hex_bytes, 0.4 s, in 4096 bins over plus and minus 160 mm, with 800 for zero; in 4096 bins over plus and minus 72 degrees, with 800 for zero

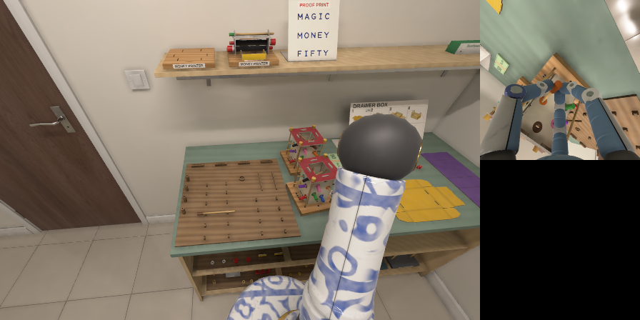R 374 650 465, 6 89 46, -90 24 -36, 5, tips 0 -20 146, 6 3 146, -5 2 146. Base. Head -2 43. Camera 1563, 0 68 73, 100 0 0

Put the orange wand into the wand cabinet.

77D80883F800800800F6A800800800800800800800800800800800800800800
